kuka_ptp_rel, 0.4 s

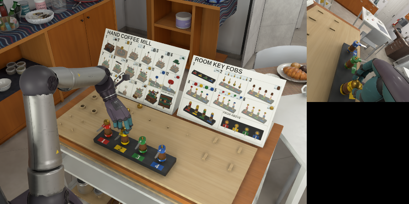R joints -44 27 -19 92 -22 84 129, 462 116 943, 0 0 -100, -12 -99 0, 17, tips 11 30 123, 24 60 125, 6 63 125, -10 43 56, -22 42 51. Torso joints 584. Base. Camera -104 -610 1783, 56 55 -61, 69 -72 -1

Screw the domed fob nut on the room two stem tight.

PTP_REL {A1 -0.34, A2 -0.96, A3 0.43, A4 1.40, A5 -1.79, A6 -1.82, A7 -2.02}
GRIP(17.9)
SET_thumb({thumb_x -10.6, thumb_y -28.3, thumb_z 10.0})
SET_index({index_x 2.7, index_y 13.3, index_z 4.2})
SET_middle({middle_x 0.9, middle_y 15.8, middle_z 6.1})
